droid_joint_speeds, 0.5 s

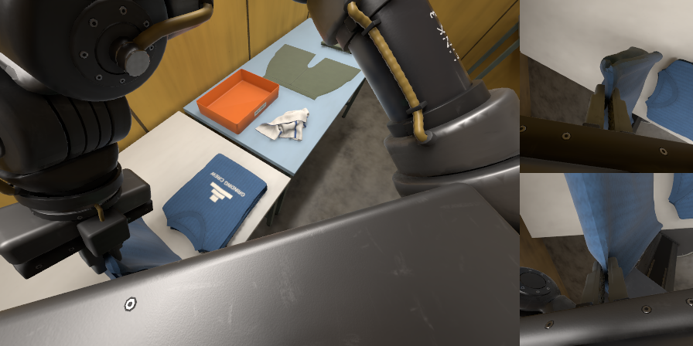R joints 118 -13 -77 115 -51 22 16, 186 183 1226, -32 39 -87, 56 -66 -50, 7. L joints 147 22 -135 127 -77 50 25, 349 319 1227, -32 38 -87, 56 -66 -50, 7. Torso joints 812. Base. Head -15 60. Camera 114 -18 1491, 48 -13 -87, -26 -97 0

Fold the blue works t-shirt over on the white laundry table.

[0.00, 0.00, 0.00, 0.01, 0.00, 0.00, 0.00, 0.96, 0.00, 0.00, 0.00, 0.00, 0.00, 0.00, 0.00, 0.96, 0.000, 0.000, 0.000, 0.000, 0.00, 0.00]
